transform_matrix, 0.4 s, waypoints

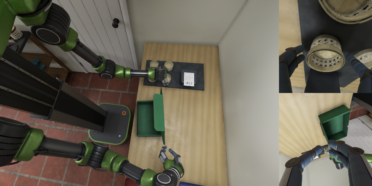R 618 -185 1079, -18 57 -80, -97 3 25, 13, tips 0 -16 145, 12 14 146, -12 15 146. L 588 360 842, 31 4 -95, -13 99 0, 96, tips 0 57 145, 12 -56 146, -12 -56 146. Base. Camera 533 -165 1881, -13 33 -93, 99 15 -9
right matrix: -0.168 -0.969 -0.183 0.618 -0.822 0.035 0.568 -0.185 -0.544 0.246 -0.802 1.079; gripper: 0.013; thumb: 0.000 -0.016 0.145; index: 0.012 0.014 0.146; middle: -0.012 0.015 0.146
left matrix: -0.942 -0.129 0.310 0.588 -0.122 0.992 0.042 0.360 -0.313 0.002 -0.950 0.842; gripper: 0.096; thumb: 0.000 0.057 0.145; index: 0.012 -0.056 0.146; middle: -0.012 -0.056 0.146
base: 0.000 0.000 0.000

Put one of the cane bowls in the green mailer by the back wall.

right matrix: -0.168 -0.969 -0.184 0.618 -0.822 0.035 0.569 -0.185 -0.545 0.246 -0.802 1.079; gripper: 0.014
left matrix: -0.942 -0.129 0.309 0.588 -0.122 0.992 0.041 0.360 -0.312 0.001 -0.950 0.843; gripper: 0.086; thumb: 0.000 0.052 0.145; index: 0.012 -0.050 0.146; middle: -0.012 -0.051 0.146
